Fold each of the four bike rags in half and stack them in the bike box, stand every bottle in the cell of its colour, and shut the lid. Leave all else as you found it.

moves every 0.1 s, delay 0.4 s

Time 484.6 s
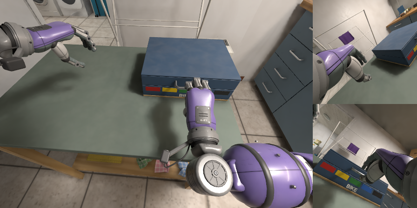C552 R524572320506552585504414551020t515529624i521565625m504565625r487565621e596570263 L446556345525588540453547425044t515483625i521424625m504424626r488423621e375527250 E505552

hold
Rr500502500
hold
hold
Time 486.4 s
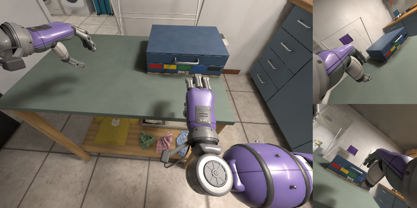C552 R524572320506551586504414551057t515510624i521583625m504582625r487583621e597570266 L446555345525588540453547425044t515483625i521424625m504424626r488423621e376527253 E505552

hold
hold
hold
hold
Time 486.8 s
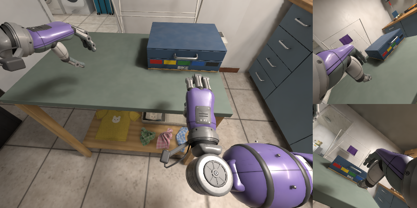C552 R524572320506552585504414551057t515510624i521583625m504582625r487583621e596570262 L446556345525588540453547425044t515483625i521424625m504424626r488423621e375527250 E505552

hold
hold
hold
hold
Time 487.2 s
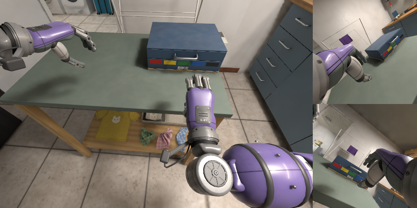C552 R524572320506552586504414551057t515510624i521583625m504582625r487583621e596570263 L446556345525588540453547425044t515483625i521424625m504424626r488423621e375527250 E505552

hold
hold
hold
hold
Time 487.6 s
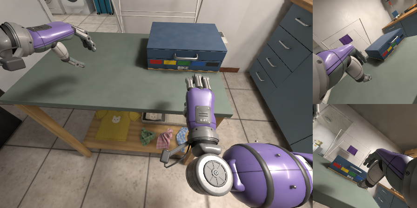C552 R524572320506552585504414551057t515510624i521583625m504582625r487583621e596570263 L446556345525588540453547425044t515483625i521424625m504424626r488423621e375527250 E505552

hold
hold
hold
hold
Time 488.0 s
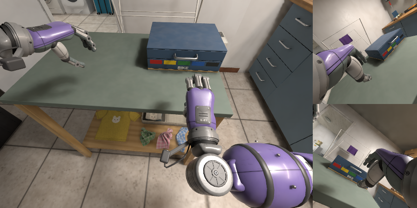C552 R524572320506552585504414551057t515510624i521583625m504582625r487583621e596570263 L446556345525588540453547425044t515483625i521424625m504424626r488423621e375527250 E505552

done
